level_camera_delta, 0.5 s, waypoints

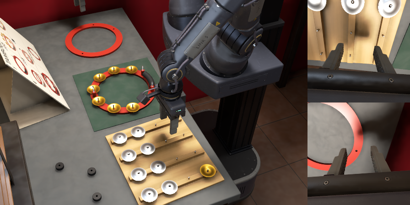R -301 854 1433, 0 100 0, -56 0 83, 44. L 48 881 807, -1 100 1, -42 -1 91, 56. Camera 1766, 0 70 71, 100 0 0

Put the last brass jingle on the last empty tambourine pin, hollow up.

R500500500 L609515372499500500500
